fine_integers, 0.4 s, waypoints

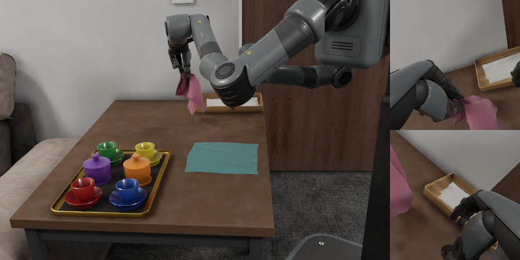R 473 26 71, 11 9 -99, 70 -71 2, 48, tips 16 15 123, 26 79 124, 6 79 125, -13 41 67. L 570 154 195, -5 -18 -98, -78 62 -7, 0, tips 15 -39 123, 24 -52 125, 6 -56 122, -14 -43 56. Base. Camera -338 1290 584, 57 -73 -38, -80 -60 -4
47284,2576,7052,-28637,-11775,-2101,4761,1636,1486,12333,2646,7877,12437,560,7916,12508,-1313,4056,6700,56958,15388,19484,13036,-27121,2079,0,1476,-3908,12316,2393,-5235,12546,560,-5564,12216,-1354,-4259,5630,0,0,0

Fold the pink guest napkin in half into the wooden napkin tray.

47282,2614,7077,-27957,-13188,-2055,4738,1583,1444,12350,2644,7884,12434,560,7977,12523,-1319,4056,6711,57518,13843,19076,16695,-25178,2464,0,1914,-6016,11390,2281,-3558,11811,560,-5074,11971,-1343,-4263,5622,0,0,-3
